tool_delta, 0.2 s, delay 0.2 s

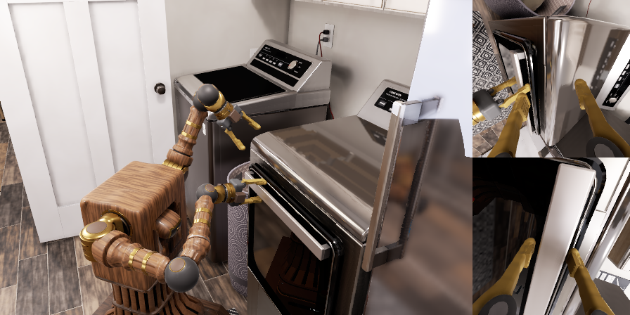R 86 725 1179, 86 21 46, 19 -98 9, 56. L 46 547 1256, 66 75 8, 58 -57 59, 80. Camera 1582, 0 45 89, 100 0 0

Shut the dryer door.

R497500479499500500500 L500500500
